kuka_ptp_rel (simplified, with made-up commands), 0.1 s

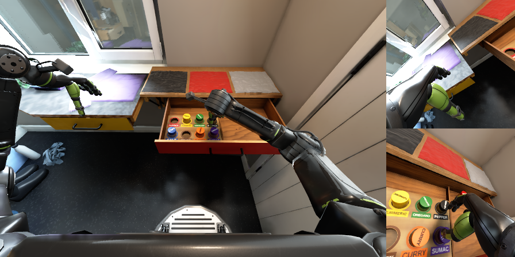R joints 60 24 -62 105 25 -106 83, 526 -94 100, 6 4 -100, 91 -41 3, 54, tips 15 12 124, 23 81 126, 7 82 126, -10 40 66, -21 39 59. L joints 47 57 -10 108 60 -101 21, 480 383 239, 0 0 -100, -100 0 0, 96, tips 15 12 123, 21 -106 124, 4 -106 125, -13 -107 122, -28 -104 102. Torso joints 241. Base. Head 0 50. Camera 99 2 543, 64 0 -77, 0 -100 0

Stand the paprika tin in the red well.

R: PTP_REL {A1 -0.04, A2 -0.37, A3 0.26, A4 -1.14, A5 -1.15, A6 -1.21, A7 1.84}
R: GRIP(53.7)
